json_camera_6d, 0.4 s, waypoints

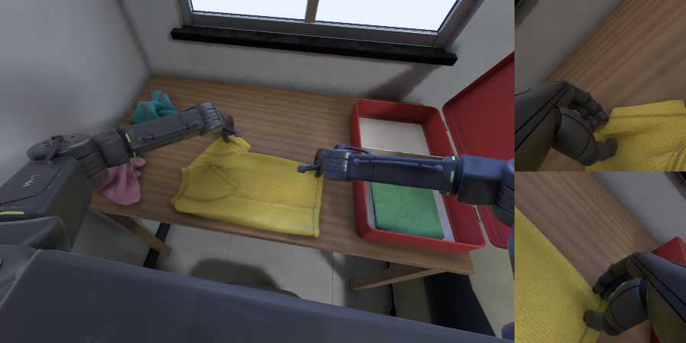R 187 -4 707, 0 53 85, 17 -84 52, 23, tips 13 23 104, 18 58 105, 4 59 105, -11 57 102, -23 58 92. L -99 -120 778, 1 52 85, -17 84 -51, 25, tips 13 -23 103, 17 -59 105, 3 -61 105, -10 -60 102, -23 -62 92. Base. Head 10 58. Camera 612, 0 -53 -85
{"right": {"position": [0.187, -0.004, 0.707], "rotation": [-0.986, -0.143, 0.087, 0.168, -0.836, 0.523], "gripper": 0.023, "thumb": [0.013, 0.023, 0.104], "index": [0.018, 0.058, 0.105], "middle": [0.004, 0.059, 0.105], "ring": [-0.011, 0.057, 0.102], "little": [-0.023, 0.058, 0.092]}, "left": {"position": [-0.099, -0.120, 0.778], "rotation": [0.985, 0.142, -0.096, -0.172, 0.841, -0.513], "gripper": 0.025, "thumb": [0.013, -0.023, 0.103], "index": [0.017, -0.059, 0.105], "middle": [0.003, -0.061, 0.105], "ring": [-0.010, -0.060, 0.102], "little": [-0.023, -0.062, 0.092]}, "base": [0.000, 0.000, 0.000], "head": [0.174, 1.013]}

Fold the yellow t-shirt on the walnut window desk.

{"right": {"position": [0.188, -0.004, 0.708], "rotation": [-0.986, -0.143, 0.087, 0.168, -0.836, 0.522], "gripper": 0.000, "thumb": [0.014, 0.041, 0.099], "index": [0.018, 0.047, 0.103], "middle": [0.004, 0.052, 0.104], "ring": [-0.011, 0.051, 0.102], "little": [-0.023, 0.053, 0.092]}, "left": {"position": [-0.098, -0.120, 0.779], "rotation": [0.985, 0.142, -0.096, -0.172, 0.841, -0.513], "gripper": 0.004, "thumb": [0.014, -0.034, 0.101], "index": [0.017, -0.050, 0.104], "middle": [0.003, -0.055, 0.105], "ring": [-0.010, -0.052, 0.102], "little": [-0.023, -0.054, 0.092]}, "base": [0.000, 0.000, 0.000], "head": [0.172, 1.012]}
